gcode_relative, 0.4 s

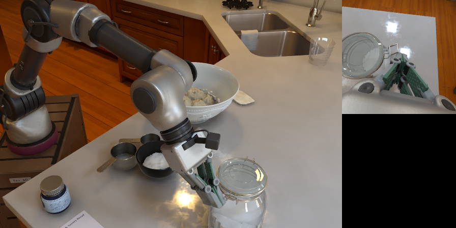R 819 -634 198, 42 -37 -83, -79 -60 -13, 0. Camera 697 -1074 719, 7 82 -57, 100 -9 0

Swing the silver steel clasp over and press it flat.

G91 G1 X5.8 Y7.3 Z6.8
